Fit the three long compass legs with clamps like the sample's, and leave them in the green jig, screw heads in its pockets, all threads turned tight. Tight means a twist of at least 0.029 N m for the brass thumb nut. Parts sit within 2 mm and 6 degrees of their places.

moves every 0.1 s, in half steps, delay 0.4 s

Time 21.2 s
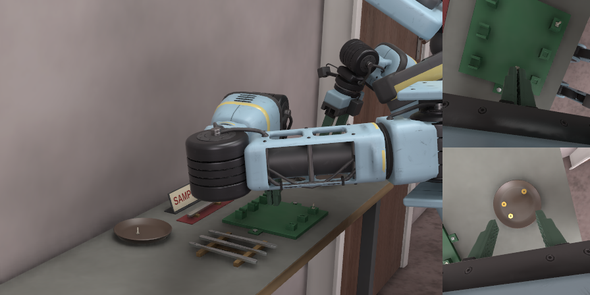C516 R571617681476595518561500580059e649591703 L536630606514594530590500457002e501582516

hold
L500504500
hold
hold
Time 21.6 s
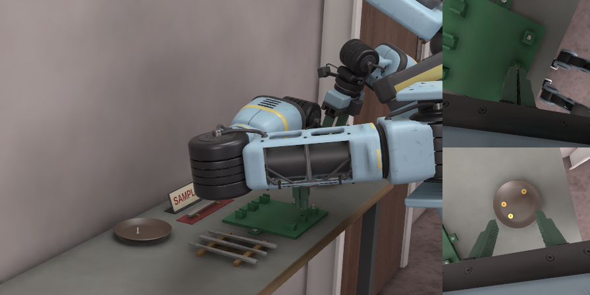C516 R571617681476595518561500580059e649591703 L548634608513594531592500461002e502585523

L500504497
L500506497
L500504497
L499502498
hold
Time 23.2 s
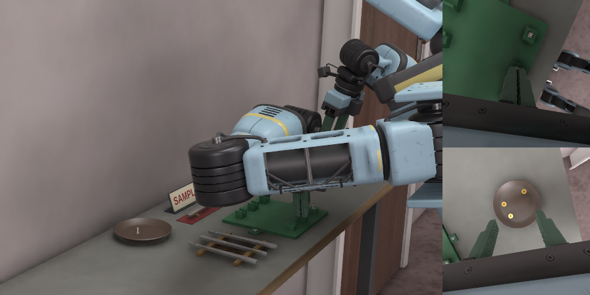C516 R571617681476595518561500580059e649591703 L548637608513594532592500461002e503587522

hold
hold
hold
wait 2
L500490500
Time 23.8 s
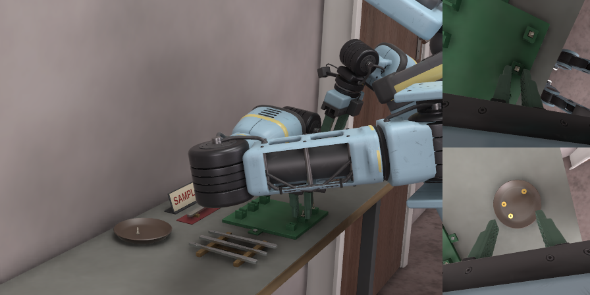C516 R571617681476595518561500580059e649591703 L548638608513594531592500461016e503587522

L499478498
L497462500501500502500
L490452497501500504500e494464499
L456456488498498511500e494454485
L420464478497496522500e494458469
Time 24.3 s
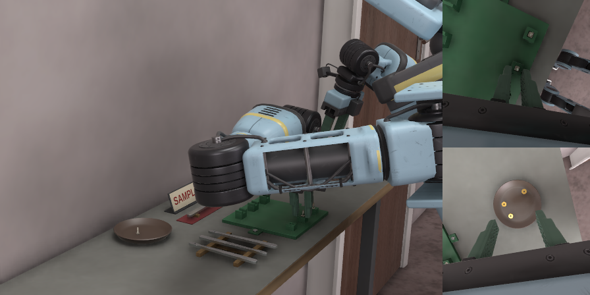C516 R571617681476595518561500580059e649591703 L548636608513594531592500461016e503587523

L400474471496496528500e496466458
L393480468496496531505
L390482468496496528500
L391482469495496524513
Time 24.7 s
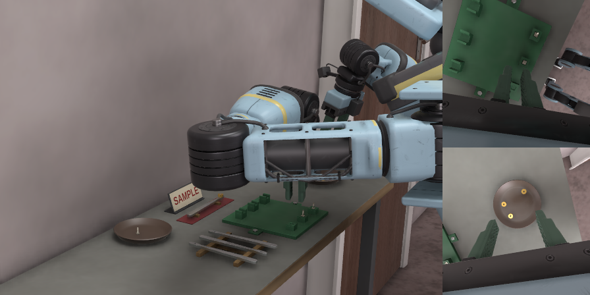C516 R571617681476595518561501580059e649591703 L542627606507595531592506462016e502580521

L393484468495496519500
L394486470493496518513
L394486470494498512500
L394484470493498508513e503484475
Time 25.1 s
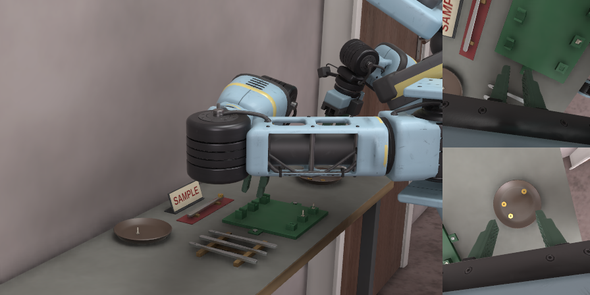C516 R571617681476595518561501580059e649591703 L518623600486595528590524464028e501574511

L397486470494498505500e503484478
L405488474494498505505
L426492478495498504500
L452494486497500502500
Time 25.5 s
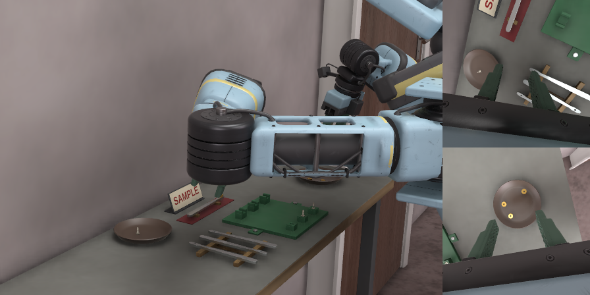C516 R571617681476595518561501580059e649591703 L495620593475594524588532465049e501571503

L478498494498500501500
L493498498
hold
hold
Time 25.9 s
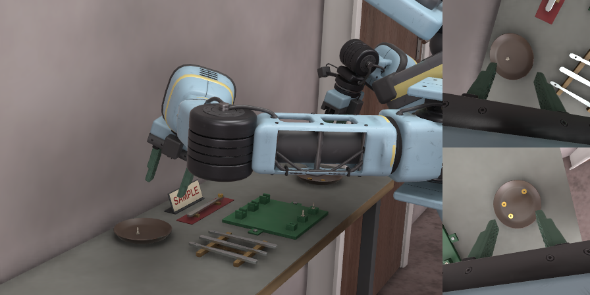C516 R571617681476595518561500580059e649591703 L476618588472594519587533464060e502569500

L498506501503488498497
L494510502506472495489
L490516503512454493500
L487522502518438491491
L484524502522430489500
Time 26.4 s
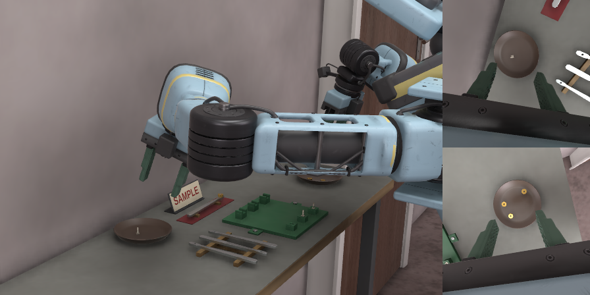C516 R571617681476595518561500580059e649591703 L475617588472594519587533464060e502569500

L484526502520428487492
L484526502522426489500e498514511
L484526502522426489491e498510511
L482526503522426489500e500516510
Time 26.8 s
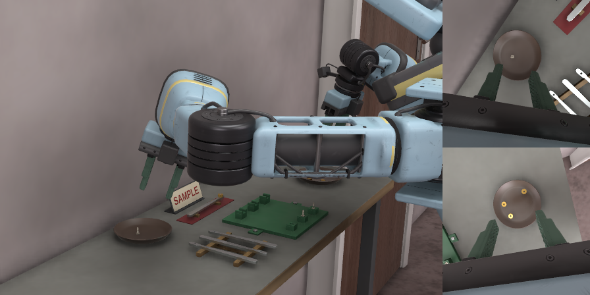C516 R571617681476595518561500580059e649591703 L473621588471594518595530497040e502572501

L482528503522428489493
L484532502521430491500
L487534502518438494500
L494528502512462496500
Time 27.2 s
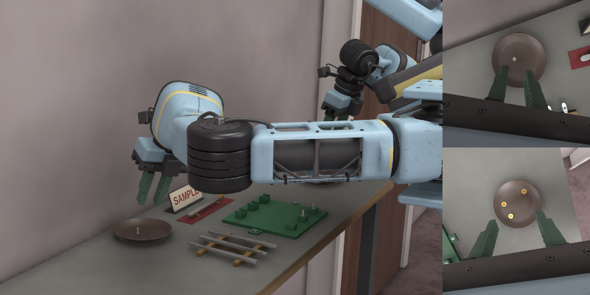C516 R571617681476595518561500580059e649591703 L469626589470594516584518552023e501575503

L497518500
L499510498500498500500
hold
hold
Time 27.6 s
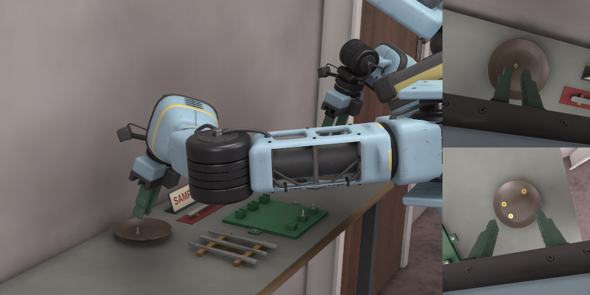C516 R571617681476595518561500580059e649591703 L466633590469594515548502588016e502580506

hold
L500510500
L501520502
L501524502
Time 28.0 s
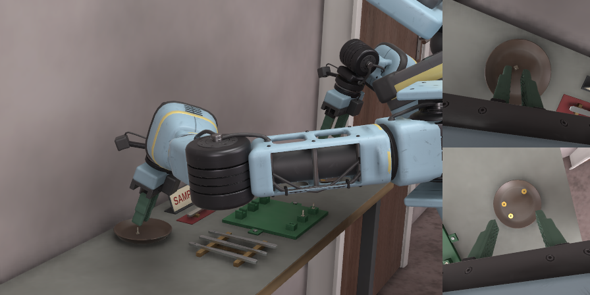C516 R571617681476595518561500580059e649591703 L466636590469594514542500591016e502582506

L501522502
hold
L500506500
L500500500
hold
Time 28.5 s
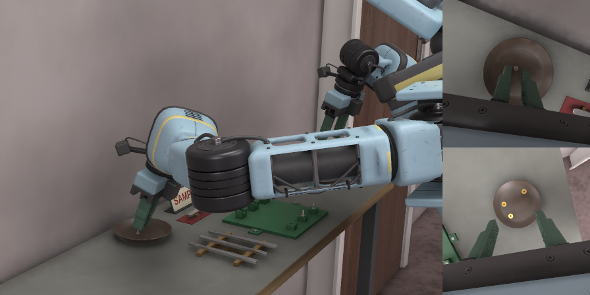C516 R571617681476595518561500580059e649591703 L466639590469594515542500591016e502583506

L500500500500502500497
hold
L500500500500500500497
hold
L500500500500500500497
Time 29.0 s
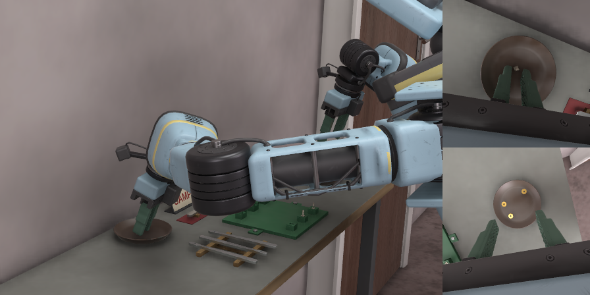C516 R571617681476595518561500580059e649591703 L466641590469594515542500591016e502584506

hold
L500500500500500500497
hold
hold
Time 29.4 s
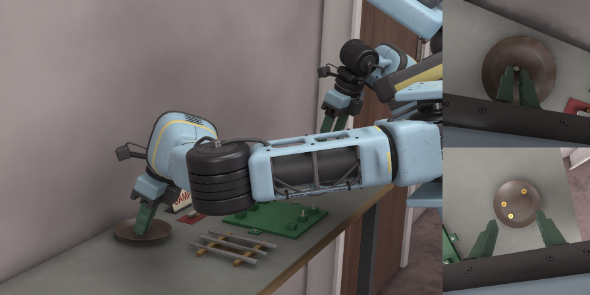C516 R571617681476595518561500580059e649591703 L466641590469594515543500590010e502584506

L500490500
L500480500
L506462501500502500507
L518454501499506498500
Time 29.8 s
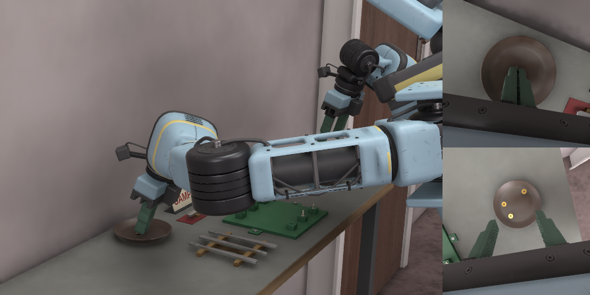C516 R571617681476595518561500580059e649591703 L466641590469594515543500590002e502584506

L554464504499516498500
L589484508498528497500
L607496512498534497500e501494484
L607498512498534497500e500494490
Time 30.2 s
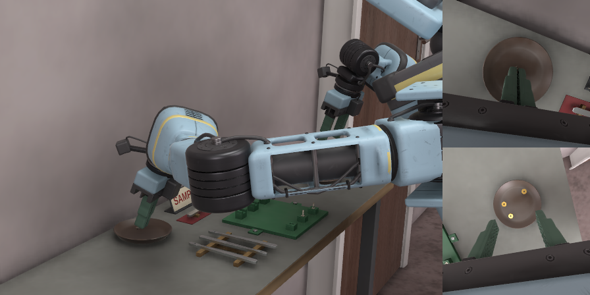C516 R571617681476595518561500580059e649591703 L466637590469594515544500590002e502582506

L607498512498534497500e500498493
L610498512499536498500e500500503
L608500511500536497500
L607500512502534499500
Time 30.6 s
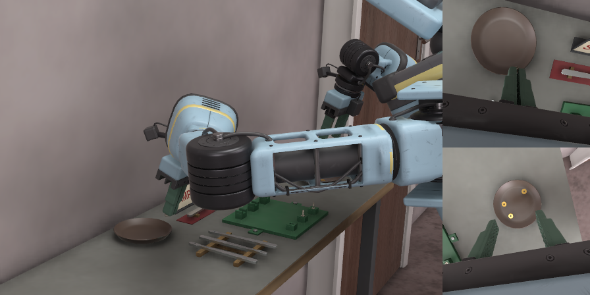C516 R571617681476595518561500580059e649591703 L483631591473594519559501581002e502580503

L610498512502534499500
L607498512500536500500
L606498510501536502500e498502537
L601502511503532500500e499502541
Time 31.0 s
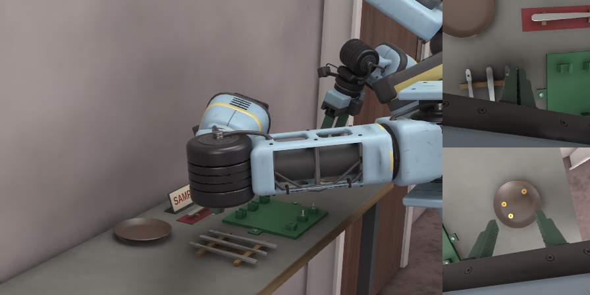C516 R571617681476595518561501580059e649591703 L506631593480595525578500563002e502580503

L577510509503524500500
L551522504501516502500
L524524502500508500500
L507518502
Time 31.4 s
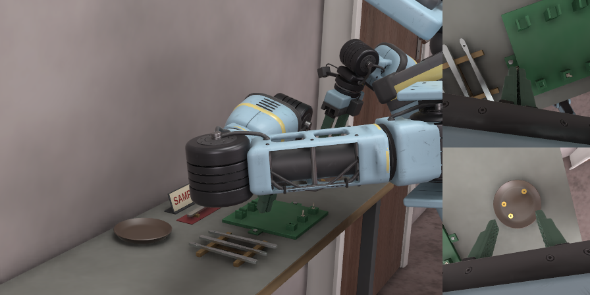C516 R571617681476595518561500580059e649591703 L530630595487594530592500540002e501582509

L500510500
hold
hold
hold
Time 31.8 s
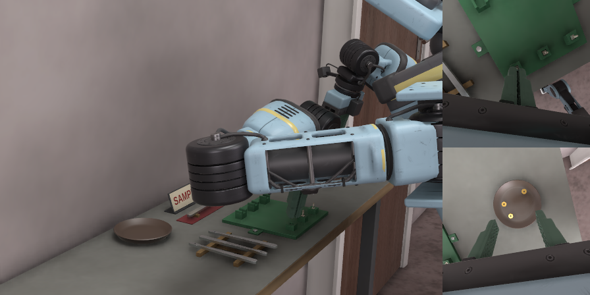C516 R571617681476595518561500580059e649591703 L542634596490594533596500528002e502584515

L500502500500496500500
L502504499500492500500
L502504499
hold
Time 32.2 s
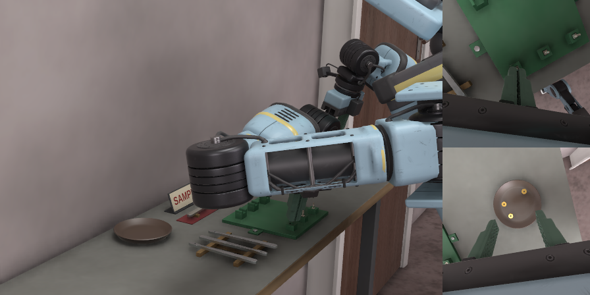C516 R571617681476595518561500580059e649591703 L542635596490594533596500528002e502585515

hold
L500502500500504500500
L501504502500506500500
L498508501500504500500
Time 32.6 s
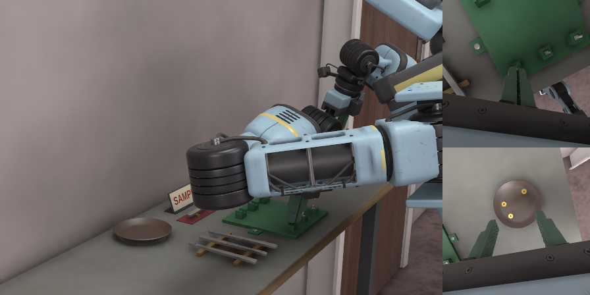C516 R571617681476595518561500580059e649591703 L542636596489594532595500531002e502586515

L498512501
hold
hold
hold
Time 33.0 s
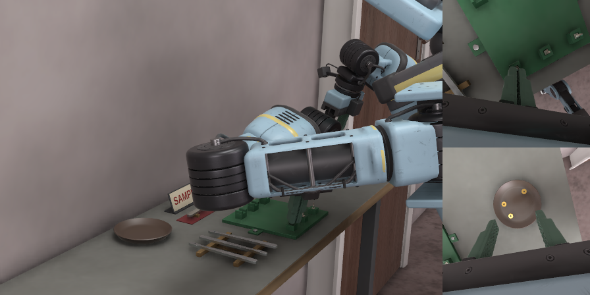C516 R571617681476595518561500580059e649591703 L542636596490594533596500528002e502586515

L500504500500502500514
hold
L500504500
hold
hold
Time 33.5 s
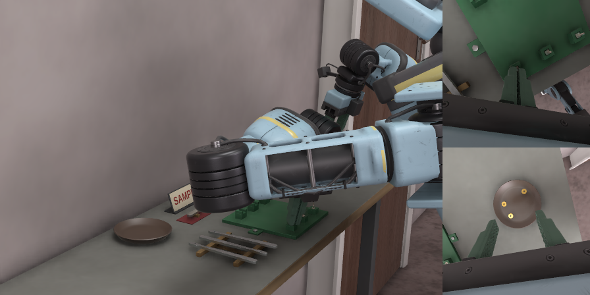C516 R571617681476595518561500580059e649591703 L542637596490594533596500528002e502587515

hold
L500490500
L500476500500498500500
L496458498499496498500
L484450492496490495503e495464494
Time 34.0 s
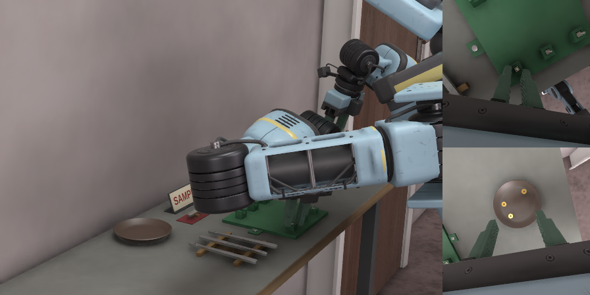C516 R571617681476595518561500580059e649591703 L542638596490594533596500527016e502587514

L452470476488466484500e497470472
L419494459479440476505
L401506449473428475500
L401512449473426478500
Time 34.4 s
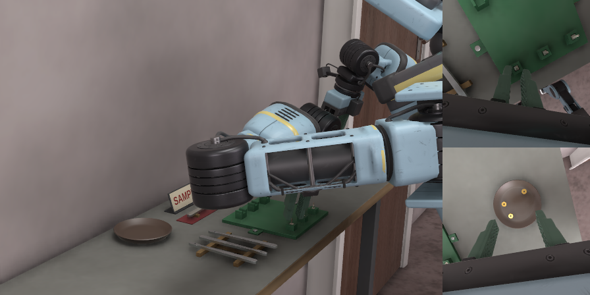C516 R571617681476595518561500580059e649591703 L542633596490594533596500529016e502584515

L415516457475436484500
L432520466480448490500
L463520481488472497500
L488518494494490499503
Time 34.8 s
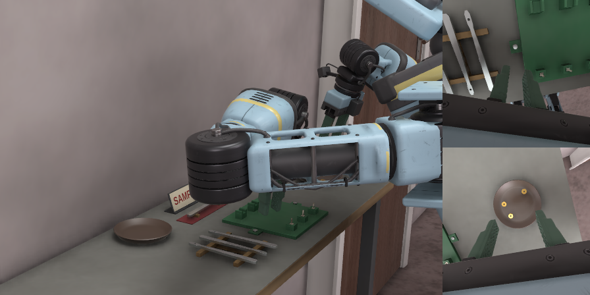C516 R571617681476595518561500580059e649591703 L526629588495599516577494563022e501580507

L500512500
hold
L500500500501502502500
hold
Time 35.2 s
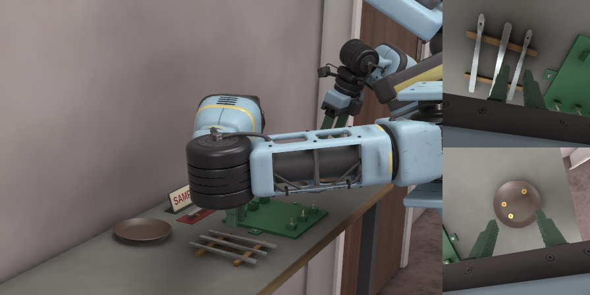C516 R571617681476595518561500580059e649591703 L512633581500600500548500588022e502581504

hold
hold
L505514506500504500500
L510528510500506500500
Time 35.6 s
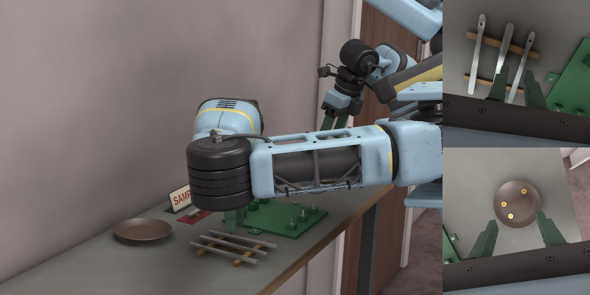C516 R571617681476595518561500580059e649591703 L512635581500600500548500588025e502582504

L509532508500506500500e500508510
L504528505
L501516502
hold
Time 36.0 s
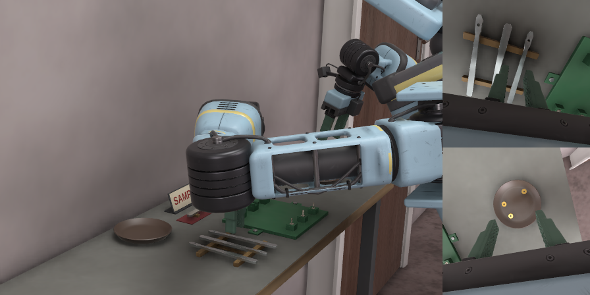C516 R571617681476595518561500580059e649591703 L512637582500600500549500587025e502582504

hold
L500500500500500500475
hold
hold
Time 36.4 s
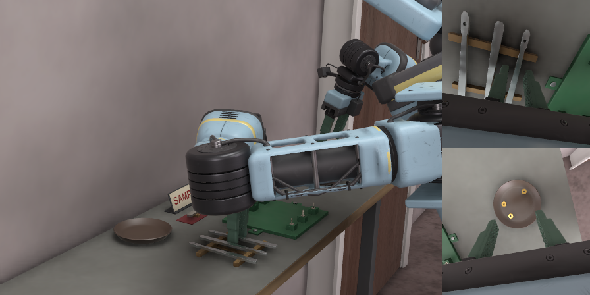C516 R571617681476595518561500580059e649591703 L513642583500600500551500586025e502584506

hold
hold
hold
L500490500
L500480500
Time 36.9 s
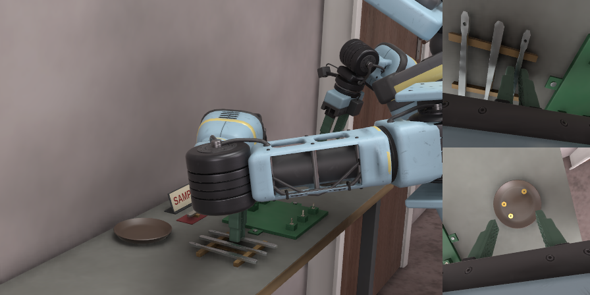C516 R571617681476595518561500580059e649591703 L513642583500600500551500586009e502584506

L501462502500504500500
L504452505500510500500
L511460514500530500500
L518478524499548498500
L520490530499558498500
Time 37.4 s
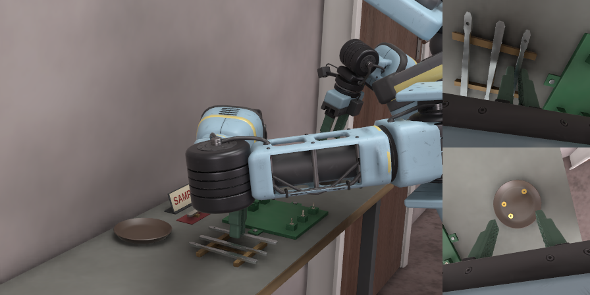C516 R571617681476595518561500580059e649591703 L513639583500600500551500586009e502583506

L520496530500560500500
L520500530500560500500
L520500530500558500500e500494533
L520500530500560500500e500494530
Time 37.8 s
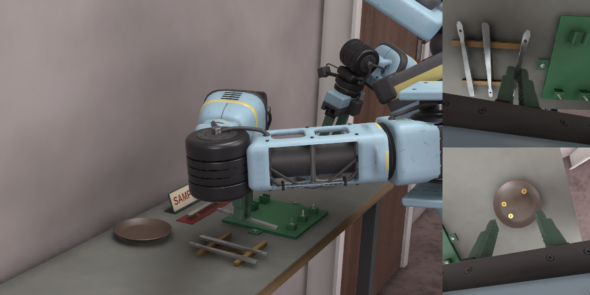C516 R571617681476595518561500579059e649591703 L516631587500600500572500569009e501580509

L522500529500560500500e501494532
L522500529500560500500
L520498530502560499500
L521500531502560499500
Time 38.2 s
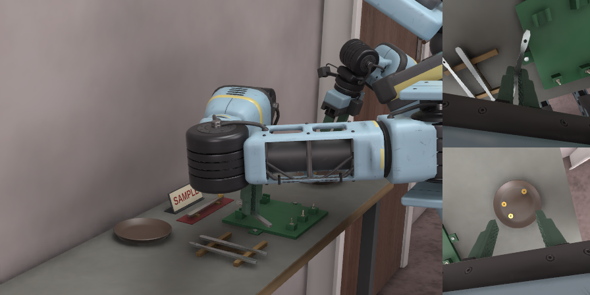C516 R571617681476595518561500580059e649591703 L521631593500600500595500531009e501579517

L523500530500560500500
L522500529500560500500
L520498530500560500500
L520500530500560500500
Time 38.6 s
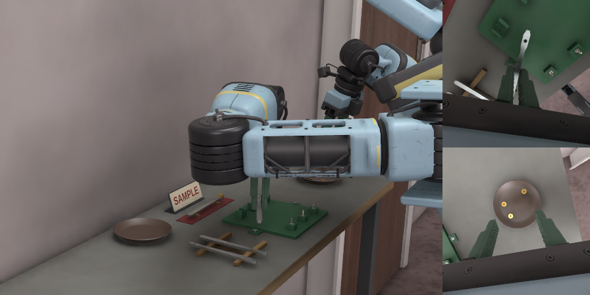C516 R571617681476595518561500580059e649591703 L525631599501600500599499486009e502579524

L522500529500560500500
L522500529500558500500
L520498530502560499500
L520498530502560499500
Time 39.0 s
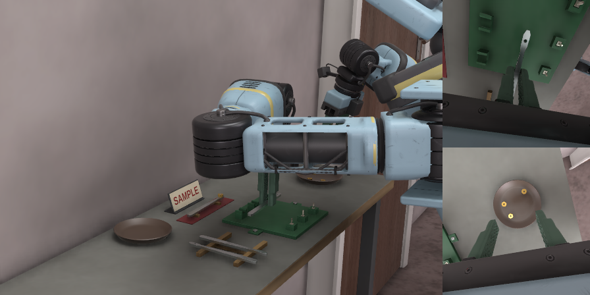C516 R571617681476595518561500580059e649591703 L530631606500600500583499444009e503579532

L522500529500560500500e511490534
L522500529500560500500
L520498530500560500500
L522498529500560500500
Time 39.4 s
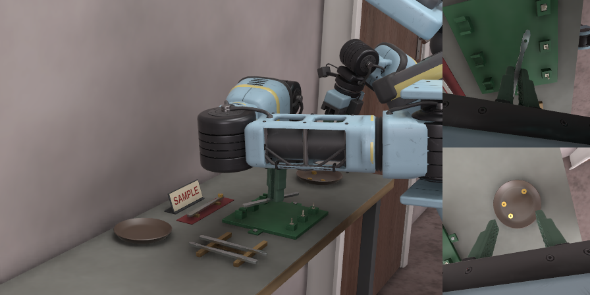C516 R571617681476595518561500580059e649591703 L535631612501600500550499413009e505578539

L522500529500560500500
L519500528502558499500
L520502530502560499500
L521506527500558500500
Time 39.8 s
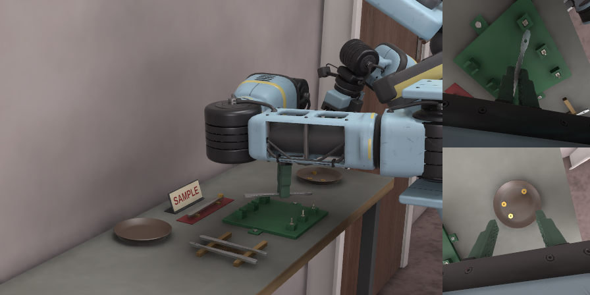C516 R571617681476595518561500580059e649591703 L540631619501600499507499400009e508577546

L518512524501550502500
L511514514501530502500
L505514506500512500500
L498510501
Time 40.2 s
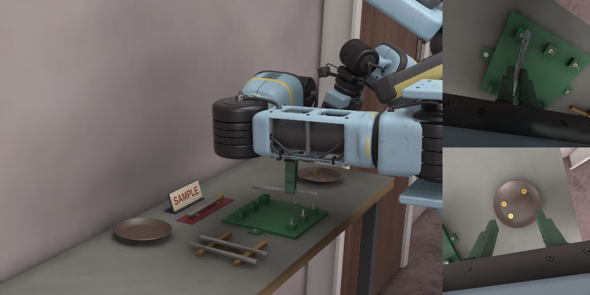C516 R571617681476595518561500580059e649591703 L544631625501600500463500407009e511577553

hold
hold
hold
L496502501
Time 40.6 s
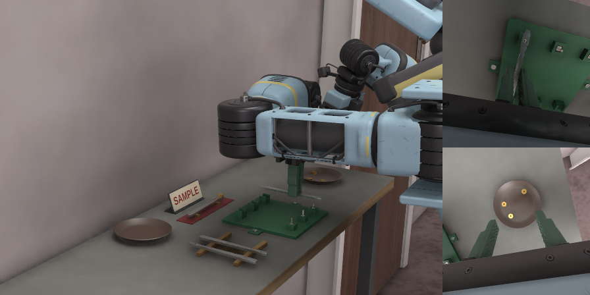C516 R571617681476595518561500580059e649591703 L546634627500600500446500416009e513578557

L493506500
L494506499
hold
L500500500
hold
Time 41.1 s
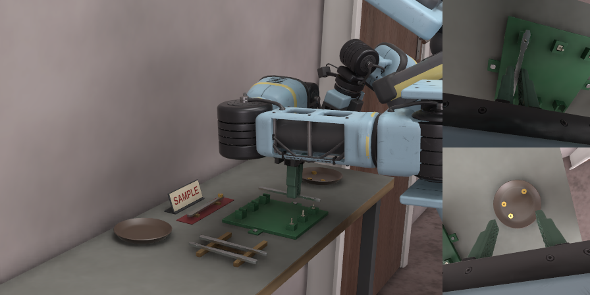C516 R571617681476595518561500580059e649591703 L546635627500600500446500416009e513578556

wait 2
L503502500
L503504500
L500506500
L499510498
L499514498
L500514500
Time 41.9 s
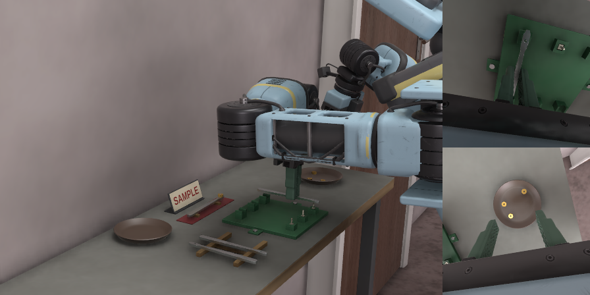C516 R571617681476595518561500580059e649591703 L545636627500600500446500416009e513579556

L501512502
L501508502
hold
L500504500
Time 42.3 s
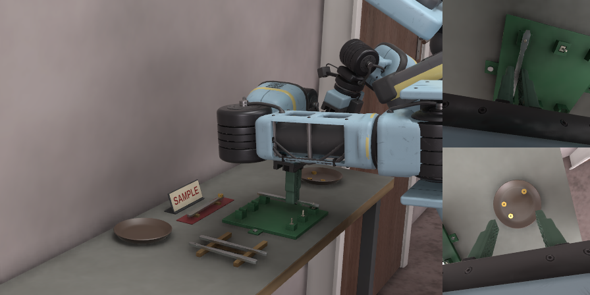C516 R571617681476595518561500580059e649591703 L545638627500600500446500416009e513580556

hold
L500504500500500500515
hold
hold
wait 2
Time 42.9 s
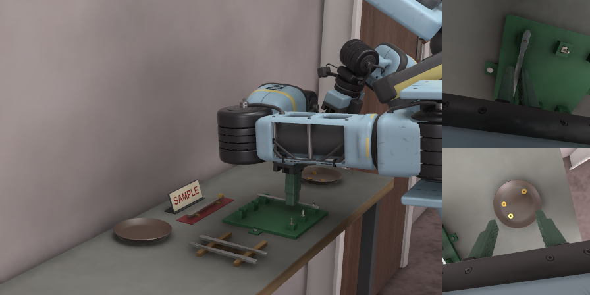C516 R571617681476595518561500580059e649591703 L545639627500600500446500416009e513581556

hold
L500490500
L500478500
L499462498
L494452489
L477464460504500505500
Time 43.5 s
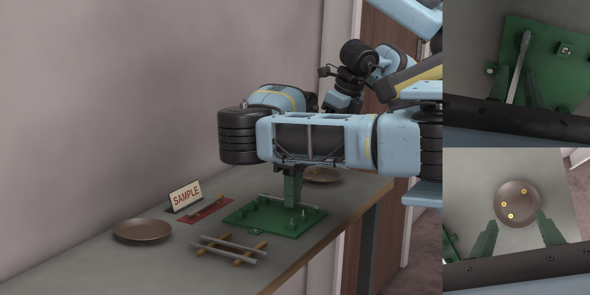C516 R571617681476595518561500580059e649591703 L545639627500600500446500416024e513581556

L460484427506500508500
L448498409506498511500
L446502406506498511500
L446502406506500511500e472490393
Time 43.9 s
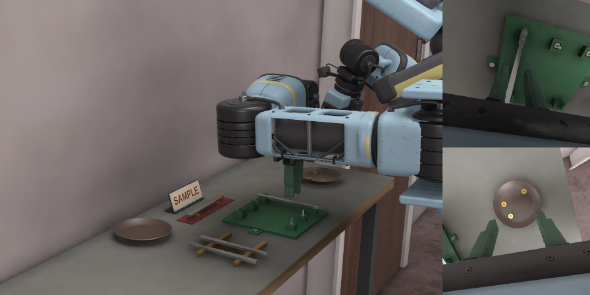C516 R571617681476595518561501580059e649591703 L545632626500600500446500416024e512577555

L446504406506500511500e479490390
L446504406507498512500
L447504404507498512500
L447502404506498511500
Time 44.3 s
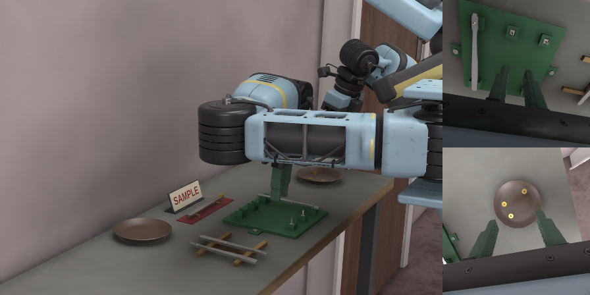C516 R571617681476595518561501580059e649591703 L534630609493600505447500415024e504575536

L448504409506500511500
L456510423504500509500
L465516441503498508500
L481518469
